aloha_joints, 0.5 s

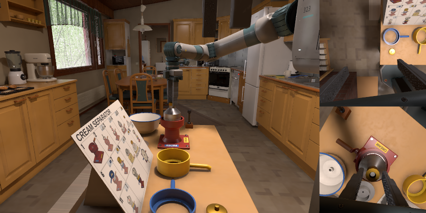R joints 58 57 -64 109 -107 94 28, 551 -361 217, 0 0 -100, -32 95 0, 48. L joints 104 54 -84 107 -76 105 -125, 554 320 494, 0 0 -100, 0 -100 0, 128. Torso joints 814. Base. Camera 674 667 449, -6 -97 -24, -100 6 -1
[1.823, 0.944, -1.458, 1.867, -1.333, 1.826, -2.180, 1.00, 1.006, 1.002, -1.110, 1.901, -1.863, 1.637, 0.489, 0.38, 0.814, 0.000, 0.000, 0.000]

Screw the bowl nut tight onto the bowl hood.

[1.823, 0.944, -1.458, 1.867, -1.333, 1.827, -2.180, 1.00, 1.066, 1.017, -1.195, 1.902, -1.841, 1.592, -0.743, 0.38, 0.814, 0.000, 0.000, 0.000]
